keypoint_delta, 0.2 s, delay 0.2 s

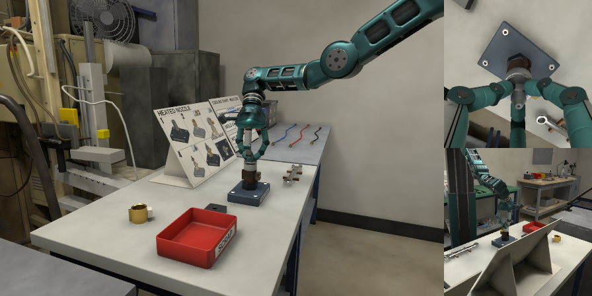R 90 235 858, 1 100 0, 29 0 96, 16, tips 0 -16 152, 15 8 152, -14 8 151. Base. Camera 369, 0 24 97, 100 0 0

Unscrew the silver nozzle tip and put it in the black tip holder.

R502500500471500515526500486t500496500i502501499m496501500 B500500500
